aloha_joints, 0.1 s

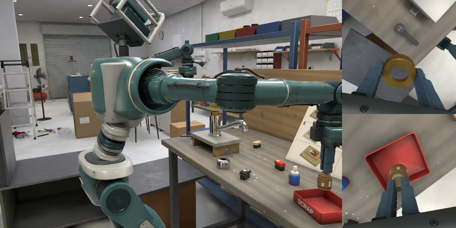R joints 110 86 -115 80 -88 87 -150, 386 -587 933, -1 0 -100, -58 -82 1, 9. L joints 102 48 -82 90 99 -107 -24, 487 258 1086, 0 0 -100, -93 -37 0, 49. Torso joints 379. Base. Camera -336 -986 1232, 49 85 -19, 87 -50 -3
[1.780, 0.830, -1.428, 1.570, 1.723, -1.865, -0.416, 0.45, 1.926, 1.492, -1.999, 1.401, -1.536, 1.514, -2.622, 0.08, 0.379, 0.000, 0.000, 0.000]

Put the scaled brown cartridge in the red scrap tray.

[1.781, 0.830, -1.428, 1.570, 1.724, -1.865, -0.416, 0.35, 1.898, 1.490, -2.009, 1.391, -1.529, 1.474, -2.625, 0.00, 0.380, 0.000, 0.000, 0.000]
